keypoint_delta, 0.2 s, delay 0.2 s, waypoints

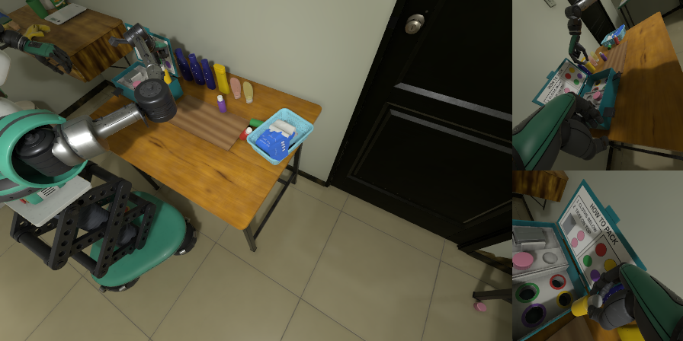R -464 621 926, -1 100 1, -2 -1 100, 15, tips 15 31 124, 23 60 125, 6 62 125, -10 43 56, -22 42 51. L -897 606 916, 17 99 1, -99 17 -2, 22, tips 15 -29 125, 21 -65 125, 4 -65 126, -13 -66 122, -28 -68 109. Base. Camera 1528, -6 86 51, 100 7 0

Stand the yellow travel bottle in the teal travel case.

R475526526501499514503500485t502516495i499492497m500490496r499499501l500500500 L500500500496501500504499500t500500500i500500500m500501500r500500500l500500500 B500500500
